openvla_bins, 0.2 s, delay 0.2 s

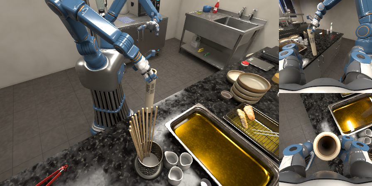R 60 -106 740, 60 51 62, 13 70 -70, 42, tips 0 -32 115, 15 33 117, -16 33 117. L 65 -455 996, -35 71 -61, -94 -28 21, 115, tips 0 72 116, 15 -71 117, -15 -71 117. Camera 783, 1 -71 -70

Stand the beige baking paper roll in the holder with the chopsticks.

128 117 116 128 128 128 61 128 128 128 128 128 128 128 128 128 128 117 117 128 128 128 255 128 128 128 128 128 128 128 128 128
